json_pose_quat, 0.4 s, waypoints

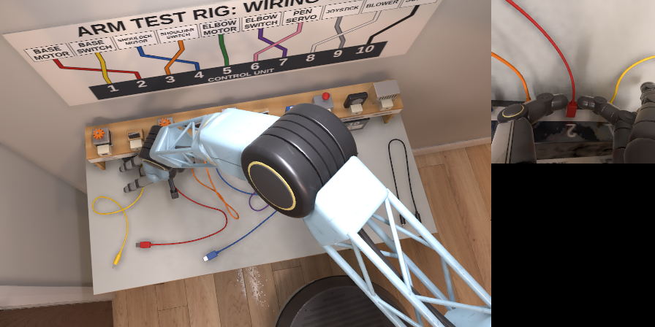R 741 464 26, 14 10 -98, 0 99 10, 14, tips 0 -20 157, 30 119 161, 0 17 160, -30 119 162. Base. Camera 361 338 1157, 28 -8 -96, -27 -96 0
{"arm": {"position": [0.741, 0.464, 0.026], "rotation": [0.071, 0.003, 0.996, 0.052], "gripper": 0.014, "thumb": [0.000, -0.020, 0.157], "index": [0.030, 0.119, 0.161], "middle": [0.000, 0.017, 0.160], "ring": [-0.030, 0.119, 0.162]}, "base": [0.000, 0.000, 0.000]}

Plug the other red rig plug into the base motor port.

{"arm": {"position": [0.721, 0.467, 0.070], "rotation": [0.066, -0.060, 0.995, 0.052], "gripper": 0.026, "thumb": [0.000, -0.026, 0.158], "index": [0.030, 0.125, 0.157], "middle": [0.000, 0.024, 0.161], "ring": [-0.030, 0.124, 0.157]}, "base": [0.000, 0.000, 0.001]}
